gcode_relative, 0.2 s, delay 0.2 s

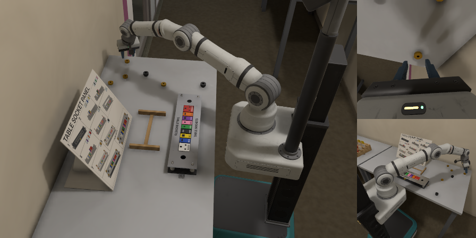R 770 -424 57, 20 -34 -92, 85 52 -1, 46. Base. Camera 179 1176 1145, 14 -72 -68, -98 -20 1

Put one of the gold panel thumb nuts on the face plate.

G91 G1 X0.2 Y-0.5 Z-0.5 A0.0 B-0.2 C0.7 S46.5
